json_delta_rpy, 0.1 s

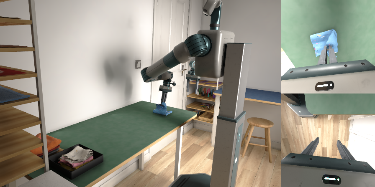R 368 -444 929, 0 1 -100, 99 -13 0, 79. L 479 -105 854, 3 20 -98, 7 98 21, 8. Base. Camera -464 1469 1396, 58 -78 -24, -80 -61 2

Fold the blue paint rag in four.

{"left": {"position": {"x": -0.8, "y": -6.7, "z": -5.6}, "rotation": {"roll": 0.4, "pitch": -0.3, "yaw": -0.3}, "grip": 0.04}}
